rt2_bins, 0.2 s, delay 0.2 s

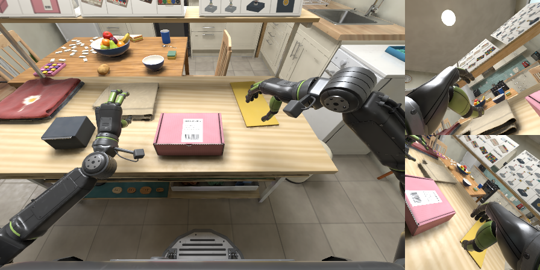R 476 -174 984, 27 16 -95, 81 49 32, 63, tips 15 8 125, 21 85 125, 4 85 126, -13 86 121, -27 88 109. L 524 269 949, 93 1 -37, -37 -1 -93, 73, tips 15 -3 124, 24 -91 126, 6 -91 126, -10 -40 66, -21 -39 60. Base. Head 0 50. Camera 98 0 1302, 64 0 -77, 0 -100 0

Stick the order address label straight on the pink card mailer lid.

1 128 128 128 128 128 128 88 128 128 128 128 128 128 128 128 128 128 128 128 128 128 128 128 128 128 128 128 128 62 128 128 128 128 128 128 128 128 128 128 128 128 128 128 128 128 128 128 128 128
